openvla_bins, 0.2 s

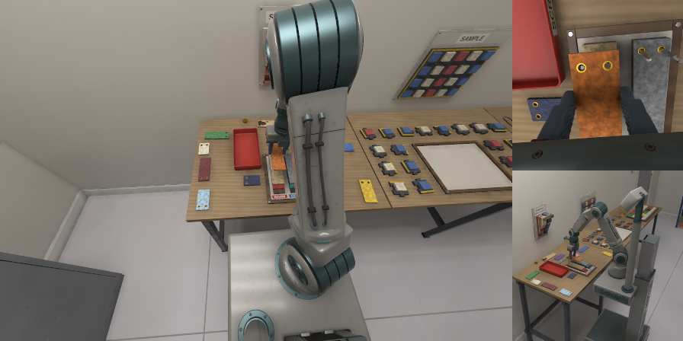R 85 -79 760, -8 53 84, 99 -1 10, 47. Base. Head -5 56. Camera 696, 0 -56 -83

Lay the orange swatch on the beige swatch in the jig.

128 129 129 128 128 128 85 128 128 128 128 128
